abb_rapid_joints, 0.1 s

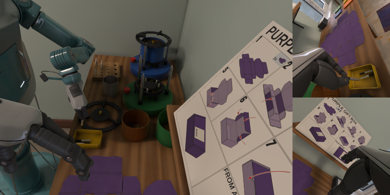R joints 105 77 -64 106 -105 74 -151, 523 -408 445, 29 0 -96, 96 0 29, 96, tips 15 -12 123, 21 106 124, 4 106 125. L joints 57 17 -67 119 34 -90 26, 403 -16 138, 8 16 -98, -61 79 8, 0, tips 15 -37 125, 16 -55 126, 6 -44 67. Torso joints 305. Base. Camera 654 -555 710, -3 78 -63, 99 12 10
T_ROB_R: MoveAbsJ [105.2,77.0,-63.9,106.4,-104.8,74.4,-150.9], vmax, fine, tool0;
T_ROB_R: g_MoveTo 96.0;
T_ROB_R: Set_thumb [15.0,-12.0,123.1];
T_ROB_R: Set_index [21.2,105.6,124.3];
T_ROB_R: Set_middle [4.1,106.3,125.3];
T_ROB_L: MoveAbsJ [56.8,16.8,-67.0,118.8,33.7,-90.4,25.7], vmax, fine, tool0;
T_ROB_L: g_MoveTo 0.0;
T_ROB_L: Set_thumb [15.1,-37.4,124.5];
T_ROB_L: Set_index [16.0,-55.0,126.3];
T_ROB_L: Set_middle [6.3,-44.2,67.5];
Set_torso [305.4];
Set_base [0.0,0.0,0.0];

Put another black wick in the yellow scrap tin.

T_ROB_L: MoveAbsJ [56.5,17.0,-66.6,117.9,34.7,-89.6,25.1], vmax, fine, tool0;
T_ROB_L: Set_thumb [16.1,-42.8,123.5];
T_ROB_L: Set_index [17.0,-48.9,124.5];
T_ROB_L: Set_middle [6.3,-44.2,67.6];
Set_base [-0.1,0.1,0.0];
